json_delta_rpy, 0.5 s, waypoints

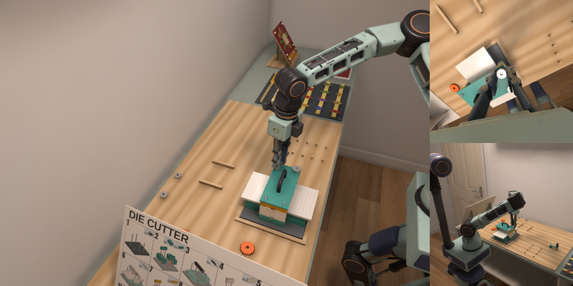R 477 -27 970, 0 1 -100, -28 -96 -1, 23. Base. Camera 338 681 1657, 35 -67 -65, -90 -43 -4

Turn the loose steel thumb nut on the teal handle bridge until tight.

{"arm": {"position": {"x": -0.8, "y": 0.5, "z": 0.0}, "rotation": {"roll": 0.0, "pitch": 0.0, "yaw": -21.8}, "grip": 0.00}, "base": {"forward": 0.0, "left": -0.1, "turn_left": 0.0}}
